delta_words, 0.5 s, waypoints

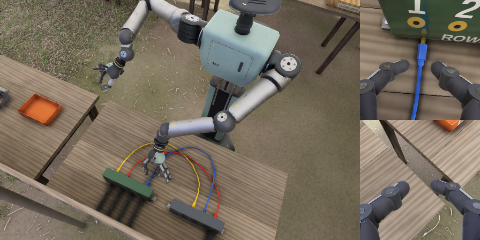R -366 1051 828, -64 71 -30, -44 -1 90, 25, tips 0 -22 145, 23 102 129, 0 21 147, -23 101 131. L -81 1248 387, -26 70 -66, -92 1 38, 25, tips 0 23 145, 23 -102 129, 0 -20 147, -23 -103 129. Base. Camera 2148, 5 86 50, 100 -6 0

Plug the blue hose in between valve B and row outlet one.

R right 0 close 1t500500500i500500500m500500500r500503497 L left 12 down 46 near 28 ccw 1 open 1t500500500i500500500m500500500r500501500 B500500500
